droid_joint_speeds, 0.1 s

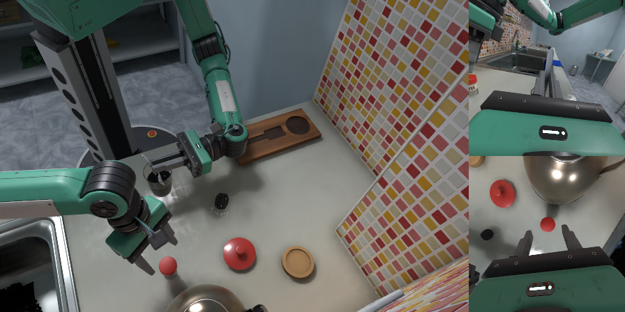R joints 38 58 -46 107 -126 78 -144, 598 -372 103, 34 2 -94, 3 -100 -1, 62. L joints 30 -3 -47 70 -66 73 -88, 456 -224 123, -47 -88 8, -88 47 0, 10. Torso joints 737. Base. Camera 809 -491 755, -28 51 -81, 83 56 7

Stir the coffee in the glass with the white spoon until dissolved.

[-0.01, 0.01, 0.00, -0.01, 0.01, -0.01, -0.01, 0.44, -0.11, 0.01, -0.07, 0.18, -0.07, -0.12, 0.07, 0.93, 0.000, 0.000, 0.000, 0.00]
